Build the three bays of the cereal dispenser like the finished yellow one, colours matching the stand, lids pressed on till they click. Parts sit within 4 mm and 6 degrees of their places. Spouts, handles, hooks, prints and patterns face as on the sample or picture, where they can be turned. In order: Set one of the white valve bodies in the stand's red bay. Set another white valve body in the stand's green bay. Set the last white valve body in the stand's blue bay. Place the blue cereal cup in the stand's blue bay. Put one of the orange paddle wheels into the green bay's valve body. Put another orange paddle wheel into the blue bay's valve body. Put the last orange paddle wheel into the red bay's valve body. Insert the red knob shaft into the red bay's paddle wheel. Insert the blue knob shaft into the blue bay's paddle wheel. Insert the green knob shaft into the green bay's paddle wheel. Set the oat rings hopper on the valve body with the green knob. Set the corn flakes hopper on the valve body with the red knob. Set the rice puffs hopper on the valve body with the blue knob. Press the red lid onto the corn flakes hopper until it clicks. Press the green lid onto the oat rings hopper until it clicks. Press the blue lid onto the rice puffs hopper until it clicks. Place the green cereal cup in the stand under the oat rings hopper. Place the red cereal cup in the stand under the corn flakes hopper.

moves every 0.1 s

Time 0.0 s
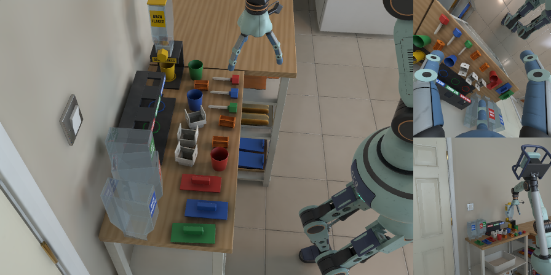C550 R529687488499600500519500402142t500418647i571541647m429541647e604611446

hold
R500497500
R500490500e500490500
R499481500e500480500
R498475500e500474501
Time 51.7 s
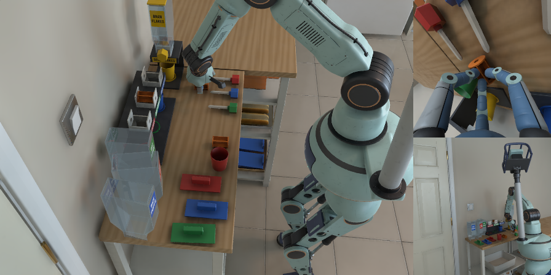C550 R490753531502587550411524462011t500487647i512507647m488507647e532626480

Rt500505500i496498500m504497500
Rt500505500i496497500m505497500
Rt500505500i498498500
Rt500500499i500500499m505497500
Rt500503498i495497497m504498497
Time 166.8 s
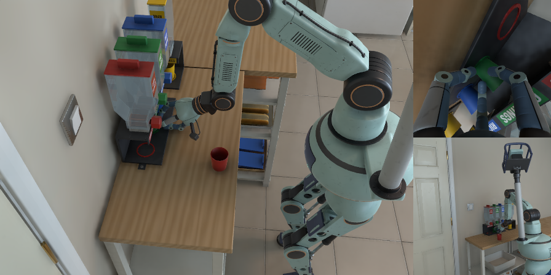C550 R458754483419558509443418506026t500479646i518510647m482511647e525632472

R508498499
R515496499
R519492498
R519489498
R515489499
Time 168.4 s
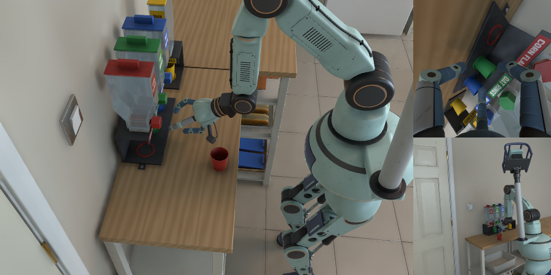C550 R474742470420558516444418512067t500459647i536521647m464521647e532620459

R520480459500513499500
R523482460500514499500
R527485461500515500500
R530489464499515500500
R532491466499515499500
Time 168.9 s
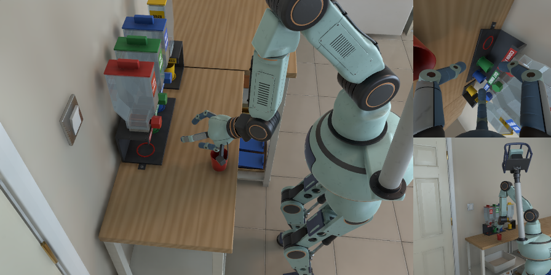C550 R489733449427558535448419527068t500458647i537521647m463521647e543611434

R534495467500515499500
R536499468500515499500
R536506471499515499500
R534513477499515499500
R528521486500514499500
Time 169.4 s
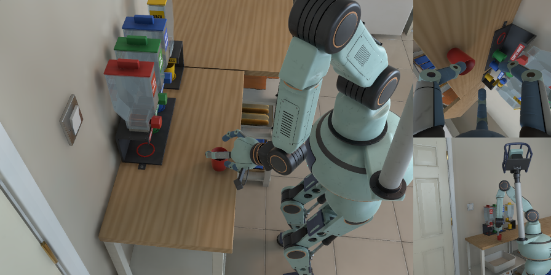C550 R509735433440560553456420542068t500458647i537521647m463521647e552611414

R521526495500512499500
R510523502500509499500
R501516506499506500500
R498508505
hold
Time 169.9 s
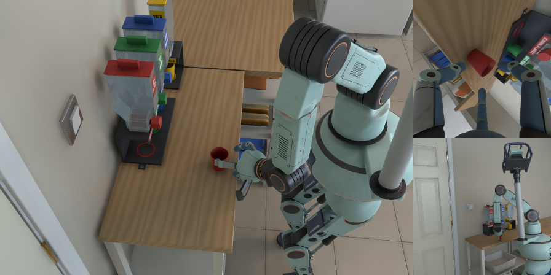C550 R514745433449561561463421548068t500458647i537521647m463521647e548620406

hold
hold
R497507505501500499500
R493513509
R490515512
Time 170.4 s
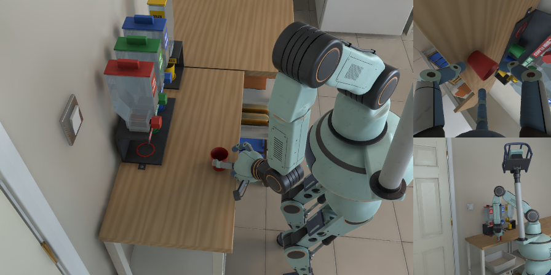C550 R512748436450561561462421547068t500458647i537521647m463521647e545623406

R489514513
R492511511
R494507508
hold
R499501501
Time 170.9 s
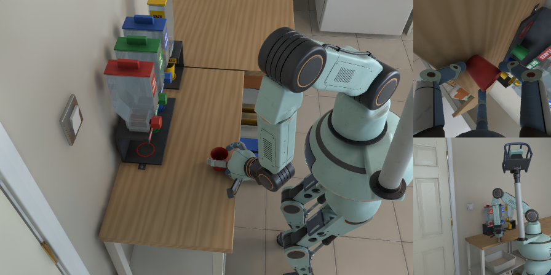C550 R509753440449561561462421547068t500458647i537521647m463521647e539628408

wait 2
Rt500505500i495497500m505497500
hold
Rt500505500
Rt500501499i498499499m502499499
Rt500503499i494497498m506497498
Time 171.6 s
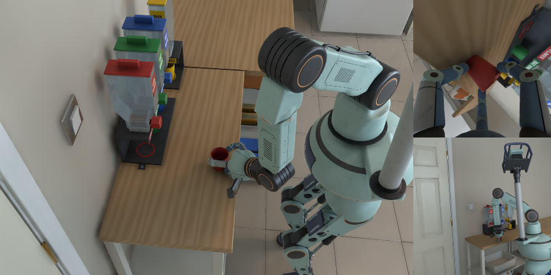C550 R509753440449561561462421547060t500463646i534519647m466519647e539628408

Rt500506498i489494497m511494497
Rt500508499i488493497m512494497
Ri488494497
hold
Rt500502499m512495497
R500499500
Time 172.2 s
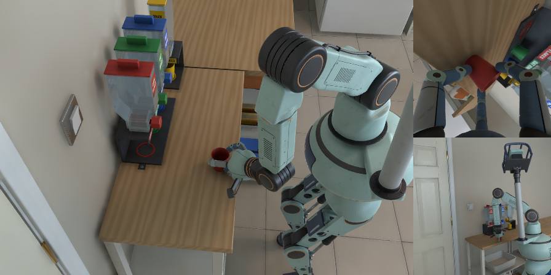C550 R509752440449561561462421547053t500470645i533517646m467517646e539628408

R500491500500499500500
R498482501500497500500i488496497m512496497
R492476505501492500500t500501500i488498497m512498497
R484473509501488501500
R477477513501485502500i488499497
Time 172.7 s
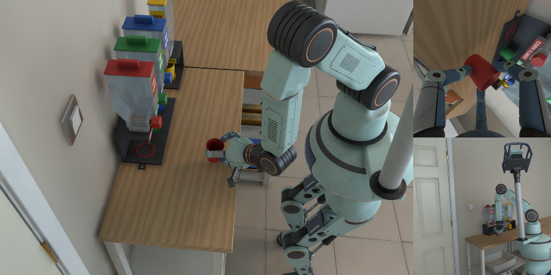C550 R503741442441560554456420541052t500470645i533515646m467515646e543618416

R472484515501483502500
R468492516501483502500m512499497
R467499516501483502500
R466505516501483502500
R466508516501483502500i488499498
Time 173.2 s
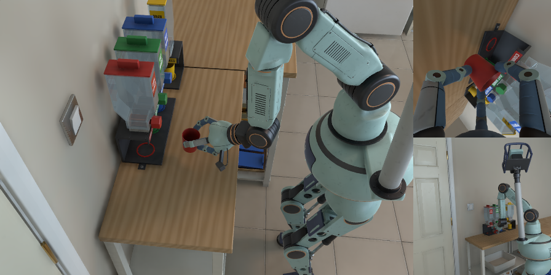C550 R485739451425557534449418524052t500470645i533516646m467516646e537616433

R467510515501483502500
R468511513501483502500t500499500
R471512510500485502500i487499497
R474511507500487502500
R480510505500490501500t500501499i489497497m511497497
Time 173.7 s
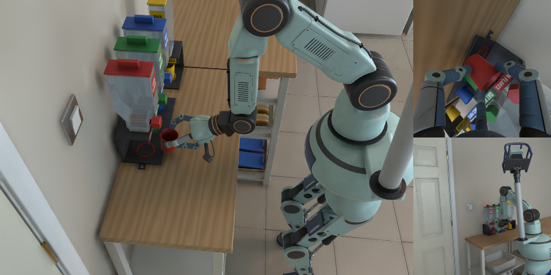C550 R469744456416553512447415507053t500470645i533516646m467516646e528624449

R486508503500493501500i489496497
R493504501t500501500
R498501500500499500500
R500500500i488498497
hold
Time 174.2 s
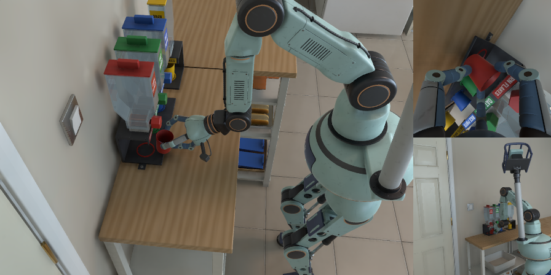C550 R466746457416553509447415505052t500470645i533515646m467515646e526626452

R499500500i488499498
R493502501
R487504501
R484505501
R485505502
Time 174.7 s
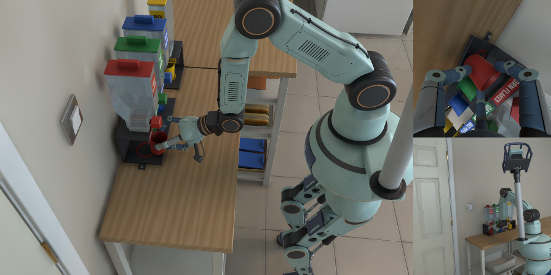C550 R460748457416553509447415505052t500470645i533515646m467515646e525628453

R489505502499500500500
R492505501
R496503500
hold
Ri488498497
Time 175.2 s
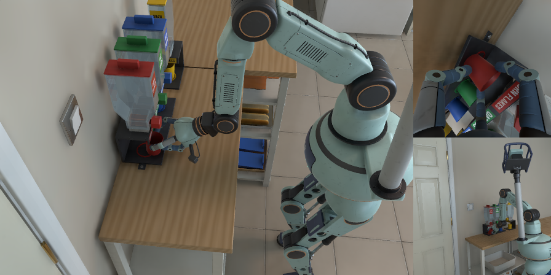C550 R458749458416553508447415506052t500470645i533516646m467515646e524630453

hold
Ri491499498m509498498
Ri497500500m503499500
Rt500499500i501501500m499501500
Rt500496500i503502500m497502500
Rt500495500i504502500m496502500
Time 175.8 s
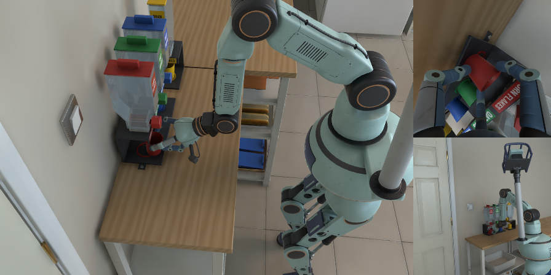C550 R458749457416553508447415506057t500468645i535517646m465516646e524630453

Rt500496500
Rt500495501i500501500m500502500
Rt500495501i499502500m501502500
R501500500t500495501m501502500
R510500499t500497501i499502500m501502500
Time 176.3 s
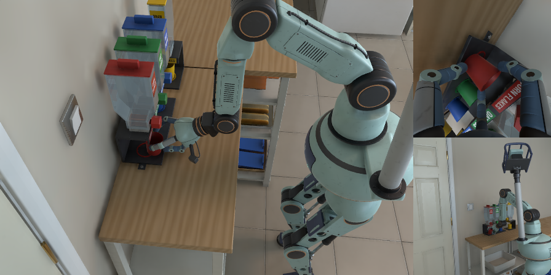C550 R458749457416553508447415506064t500461646i536519646m464519646e524630453

R519500498
R521500498
R517500498
R509500499
hold
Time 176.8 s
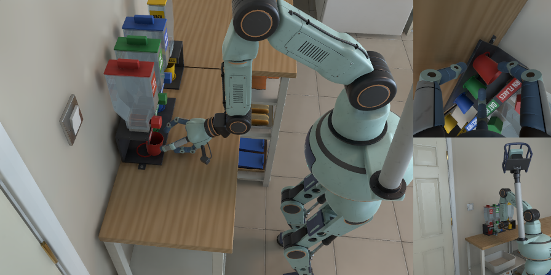C550 R466749457416553508447415506065t500460646i535520646m465520646e524629453

Rt500499500
hold
hold
R499502500500500499500t500506500i495497500m505497500
R498503500t500512500i490494500m510494500
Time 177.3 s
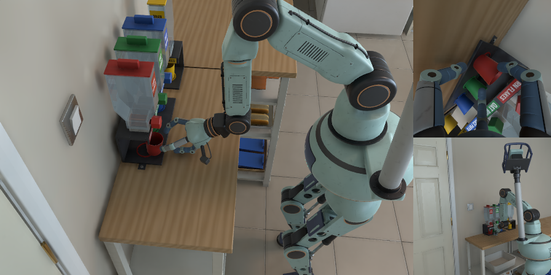C550 R466750457416554508446416506060t500462646i533519646m467519646e524629453

R498503500500500499500t500512500i490494500m510494500
R498504501500500498500t500512500i490494500m510494500
R497504501i493496500m507496500
R497503500500500499500t500504499i495497499m505498499
R497503500500500499500t500504500i497498500m503498500
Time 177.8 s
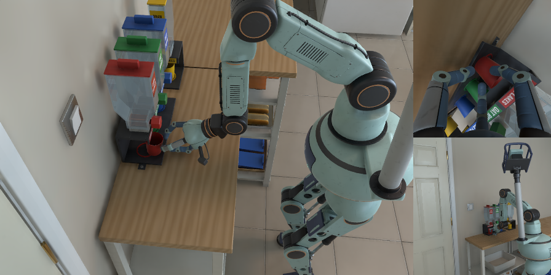C550 R465752457417556508445417506032t500476646i521512646m479512646e524630453

R497504500500500498500t500502499i498499499m502499499
R498504501t500504499i495497498m505497498
R498503501500500499500t500501500i499500500m501500500
R498503500500500499500t500503499i496498499m504498499
R498502500t500500501i500500501m500500501
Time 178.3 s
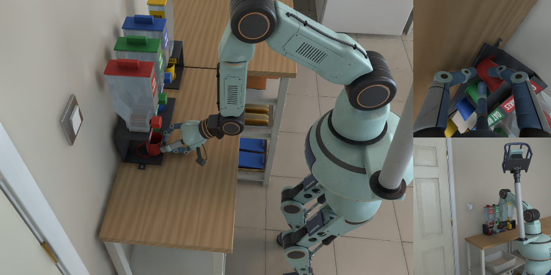C550 R463754457419558508443418506024t500480645i518510645m483510645e523631453

R494501500t500501500i498499500m502499500
R490500501t500498501i502501501m498501501
R489500502t500502499i497498499m503498499
R488500502t500499501i501501501m499500501
R488500501
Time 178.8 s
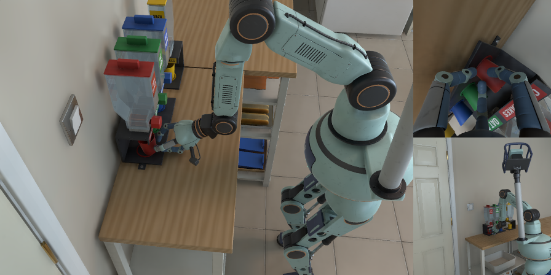C550 R458754458419558508443418506023t500480646i517510646m483510646e523632453

R490500501
R494499500
R499499500
R507499499
R515497498
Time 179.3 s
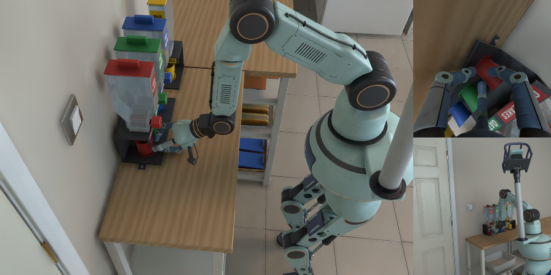C550 R457754458419558508443418506026t500479647i518511646m482510646e523632453

R519492498
R519489498
R516489499
R511492499
hold
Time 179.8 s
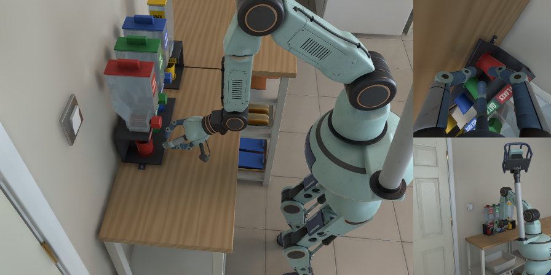C550 R466748457419558508443418506026t500479647i518511646m482510646e526626453

R501499500
hold
hold
R506494499t500494500i505503500m495503500
R513487499t500483500i515508500m485509500
R517479498
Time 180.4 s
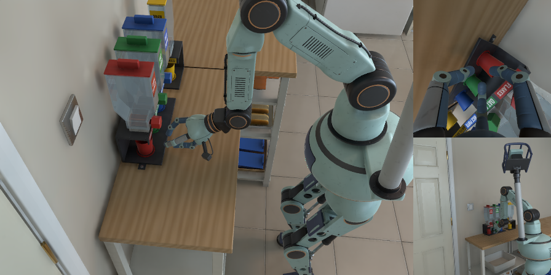C550 R469746457419558508443418506037t500472647i523513647m477513647e529623453

R518473498
R516471499
R512473499
R508479499
R505486499
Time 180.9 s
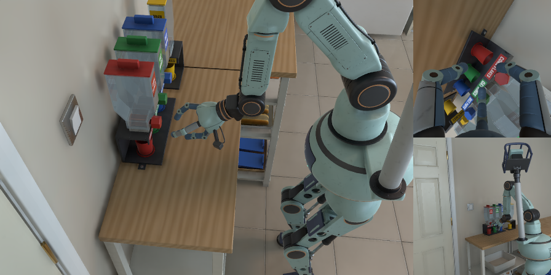C550 R477731456419558508443418506060t500462647i533519647m467519647e542610452

R503493500
hold
hold
hold
hold
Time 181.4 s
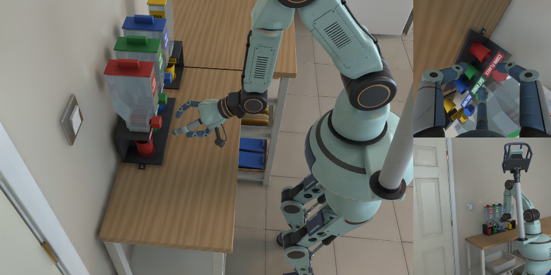C550 R477730456419558508443418506060t500462647i533519647m467519647e544608452

hold
hold
hold
hold
hold
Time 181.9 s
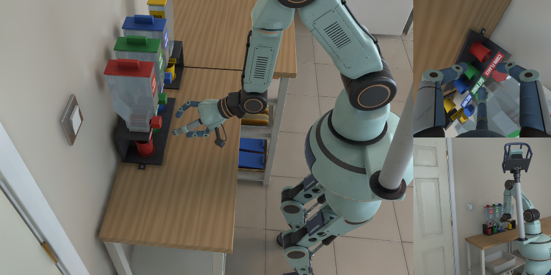C550 R477730456419558508443418506060t500462647i533519647m467519647e544608452

done
